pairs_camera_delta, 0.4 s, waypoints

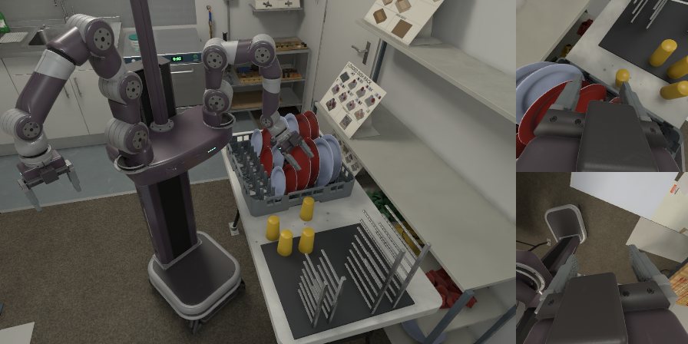R -547 64 898, -3 77 64, -70 45 -56, 94. L 189 -45 1354, 63 76 18, -69 65 -32, 71. Base. Camera 1083, 3 -76 -65

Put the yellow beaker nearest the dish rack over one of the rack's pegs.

R: position x=+0 y=+0 z=+0 rotation rx=+0.2 ry=+0.2 rz=-0.1 | L: position x=+22 y=+55 z=-14 rotation rx=+1.0 ry=-16.7 rz=+2.6 grip=+1 | base forward=+0 left=+0 turn_left=+0.0
